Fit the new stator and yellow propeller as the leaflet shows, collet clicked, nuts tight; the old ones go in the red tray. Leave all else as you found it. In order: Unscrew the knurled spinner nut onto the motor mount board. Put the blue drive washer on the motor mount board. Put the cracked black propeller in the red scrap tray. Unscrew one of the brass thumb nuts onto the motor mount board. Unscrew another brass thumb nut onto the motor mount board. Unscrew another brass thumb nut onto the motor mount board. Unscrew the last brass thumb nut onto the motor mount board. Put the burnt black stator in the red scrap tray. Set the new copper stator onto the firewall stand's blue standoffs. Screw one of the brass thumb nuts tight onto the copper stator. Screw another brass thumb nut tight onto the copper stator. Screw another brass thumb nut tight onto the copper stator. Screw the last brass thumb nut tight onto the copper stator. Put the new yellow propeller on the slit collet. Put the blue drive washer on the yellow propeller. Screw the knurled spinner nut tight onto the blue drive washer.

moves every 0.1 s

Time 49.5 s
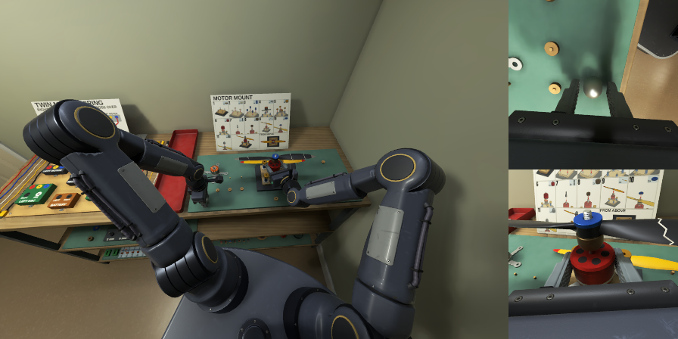C551 R522653382468526591594500533057e580574307 L445675345500600500507500400040e423549310 E520552

L501453499
L502444500500500501503
L507441502
L515445505
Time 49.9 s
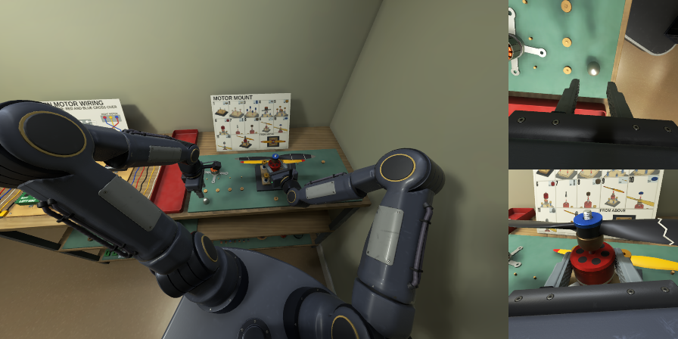C551 R521653382469526591595500533057e580574307 L445655346499600500507500400040e429539292 E520552

L525450509
L534459513
L543469518
L551476522500500499500
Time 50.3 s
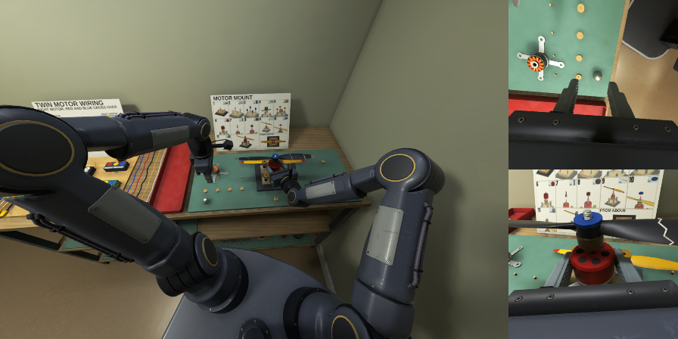C551 R521653382468526591594500533057e580574307 L460634352499600500507500400043e431538289 E520552

L554485523
L557492523
L559497523
L558499523
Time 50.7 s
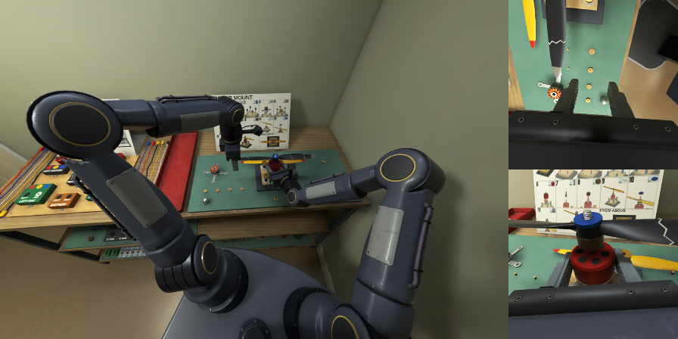C551 R521653382468526591594500533057e580574307 L485630362500600500507500400043e433544309 E520552

L558499524e526523551
L556499523
L555499522
L551500520
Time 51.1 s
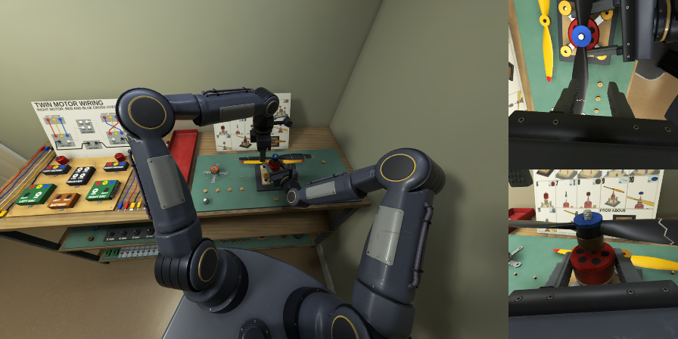C552 R521653382468526591594500533057e580574306 L510629373500600499507499400043e447554329 E520552

L539500515
L527499510
L513499505
hold
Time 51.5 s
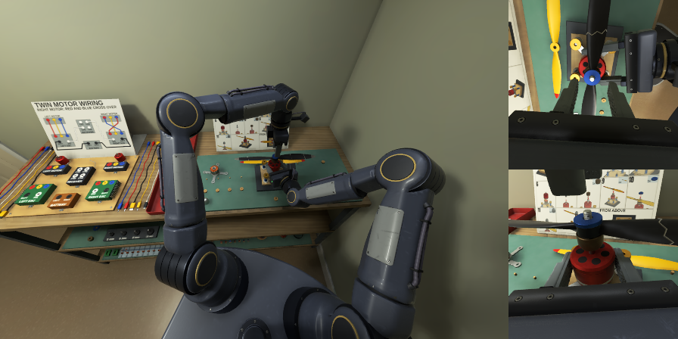C552 R521653382468526591594500533057e580574306 L522630378500600500507500400043e458559336 E520552

hold
L499500499
L500507499
L500515499500501500500
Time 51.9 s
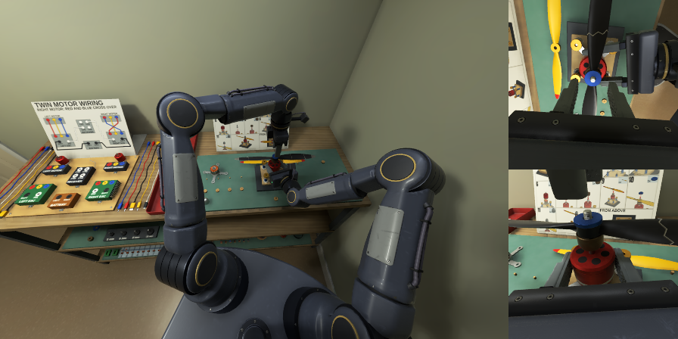C551 R521653382468526591594500533057e580574306 L523630378500600500507500400043e458559336 E520552

L500517499
L500515499
L500509499
hold
